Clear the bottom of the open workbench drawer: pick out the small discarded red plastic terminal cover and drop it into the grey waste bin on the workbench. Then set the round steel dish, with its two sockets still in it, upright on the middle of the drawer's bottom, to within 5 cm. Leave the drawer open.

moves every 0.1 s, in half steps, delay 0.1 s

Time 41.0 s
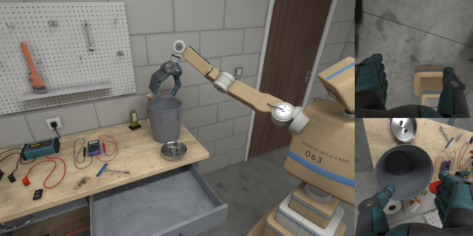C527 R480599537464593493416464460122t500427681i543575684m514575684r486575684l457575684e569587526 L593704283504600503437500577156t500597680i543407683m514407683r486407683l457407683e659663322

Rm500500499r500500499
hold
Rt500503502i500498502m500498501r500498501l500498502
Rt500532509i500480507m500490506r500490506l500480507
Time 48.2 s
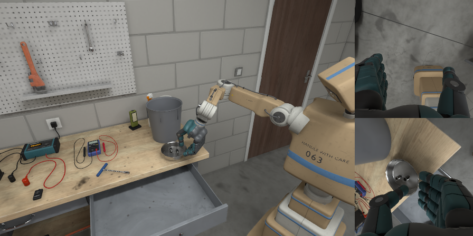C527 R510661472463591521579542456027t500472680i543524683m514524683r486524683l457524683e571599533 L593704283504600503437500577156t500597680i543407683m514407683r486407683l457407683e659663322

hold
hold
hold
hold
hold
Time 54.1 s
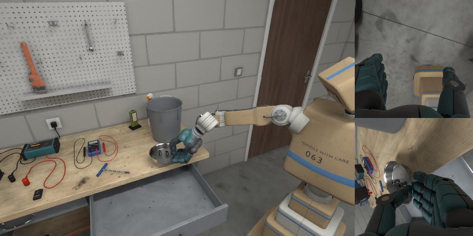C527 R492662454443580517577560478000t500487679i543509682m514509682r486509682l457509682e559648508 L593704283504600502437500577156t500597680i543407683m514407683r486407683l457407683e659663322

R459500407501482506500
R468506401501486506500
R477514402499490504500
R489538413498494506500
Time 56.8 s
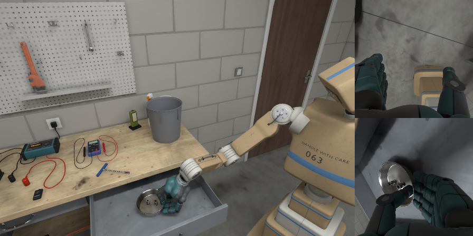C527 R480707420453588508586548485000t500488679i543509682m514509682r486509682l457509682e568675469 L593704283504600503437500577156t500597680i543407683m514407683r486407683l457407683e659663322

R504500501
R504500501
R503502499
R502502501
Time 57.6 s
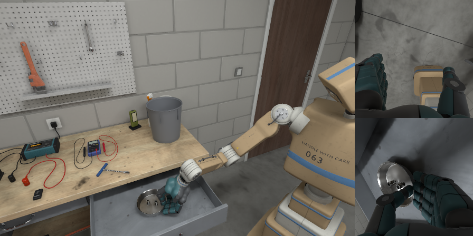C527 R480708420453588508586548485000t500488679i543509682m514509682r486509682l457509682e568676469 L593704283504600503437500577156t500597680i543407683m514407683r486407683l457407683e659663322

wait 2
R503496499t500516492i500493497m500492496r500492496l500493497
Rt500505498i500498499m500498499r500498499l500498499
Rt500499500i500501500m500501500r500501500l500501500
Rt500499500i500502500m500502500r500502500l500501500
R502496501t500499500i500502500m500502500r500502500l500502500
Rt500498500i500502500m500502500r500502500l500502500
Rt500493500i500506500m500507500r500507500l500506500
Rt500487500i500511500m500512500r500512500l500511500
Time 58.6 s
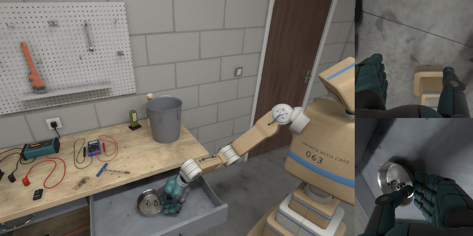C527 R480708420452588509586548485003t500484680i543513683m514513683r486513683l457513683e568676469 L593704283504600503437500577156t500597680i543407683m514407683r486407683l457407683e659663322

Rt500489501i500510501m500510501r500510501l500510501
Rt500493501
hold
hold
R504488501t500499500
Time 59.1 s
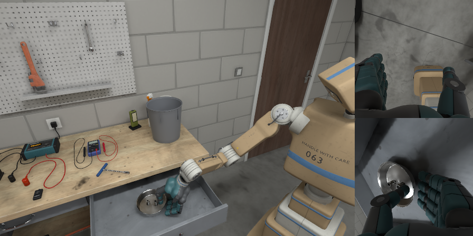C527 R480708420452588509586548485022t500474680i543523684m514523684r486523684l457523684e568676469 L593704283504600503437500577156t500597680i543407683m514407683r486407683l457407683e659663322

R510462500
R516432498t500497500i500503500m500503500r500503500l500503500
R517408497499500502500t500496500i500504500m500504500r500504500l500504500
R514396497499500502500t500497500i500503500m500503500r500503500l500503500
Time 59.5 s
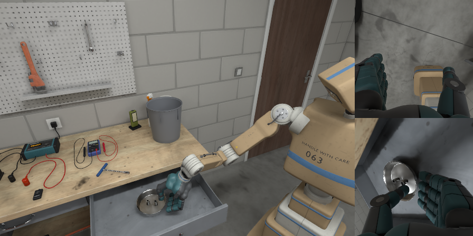C527 R482696420452587508586549485026t500473680i543525684m514525684r486525684l457525684e566673470 L593704283504600503437500577156t500597680i543407683m514407683r486407683l457407683e659663322

R509396497498500503500t500493500i500507500m500507500r500507500l500507500
R506400499498498503500t500488500i500511500m500511500r500511500l500511500
R504416501498498503500t500484500i500516500m500516500r500516500l500516500
R503436499t500483500i500515500m500515500r500515500l500515500
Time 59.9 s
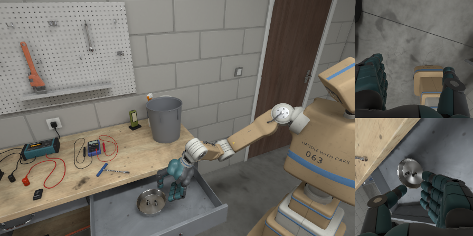C527 R483675419449586506585551486052t500461681i543539684m514539684r486539684l457539684e559664470 L593704283504600503437500577156t500597680i543407683m514407683r486407683l457407683e659663322

R503464499
hold
hold
hold
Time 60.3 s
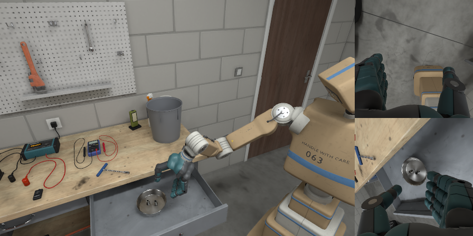C527 R483672419449586506585551486068t500452681i543546684m514546684r486546684l457546684e558662470 L593704283504600503437500577156t500597680i543407683m514407683r486407683l457407683e659663322

hold
hold
hold
hold
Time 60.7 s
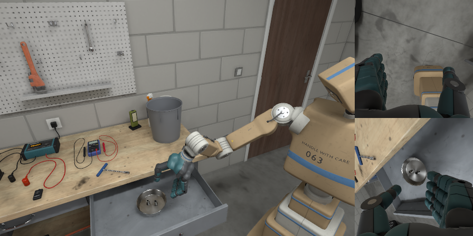C527 R483672419449586506585551486069t500451681i543546684m514546684r486546684l457546684e558662470 L593704283504600503437500577156t500597680i543407683m514407683r486407683l457407683e659663322

hold
hold
hold
hold
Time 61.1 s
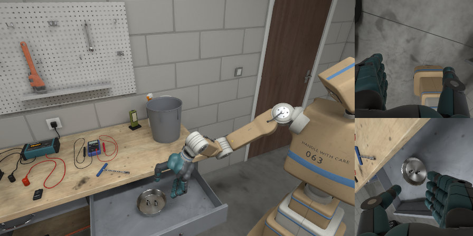C527 R483672419449586506585551486069t500451681i543546684m514546684r486546684l457546684e558662470 L593704283504600503437500577156t500597680i543407683m514407683r486407683l457407683e659663322

done
